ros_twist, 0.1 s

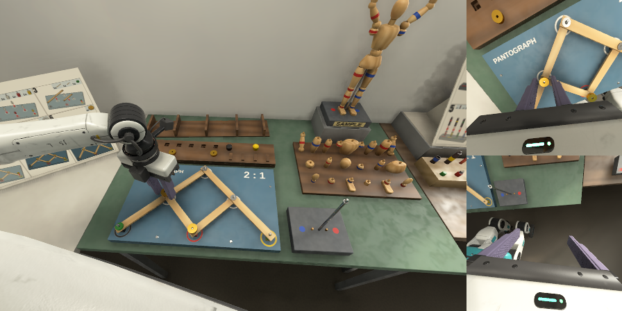R 280 -342 300, 0 0 -100, 0 -100 0, 128. L 363 292 63, 0 0 -100, -7 -100 0, 35. Base. Head 16 50. Camera 144 21 564, 62 18 -76, 28 -96 0

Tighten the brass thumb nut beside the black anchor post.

right_twist: {linear: {x: 0.000, y: 0.000, z: 0.000}, angular: {x: 0.00, y: 0.00, z: 0.00}}
right_gripper: {position: 0.128}
left_twist: {linear: {x: 0.000, y: 0.000, z: 0.000}, angular: {x: 0.00, y: 0.00, z: 2.12}}
left_gripper: {position: 0.035}
cmd_vel: {linear: {x: 0.000, y: 0.000}, angular: {z: 0.00}}
head: {pan: 0.00, tilt: 0.00}
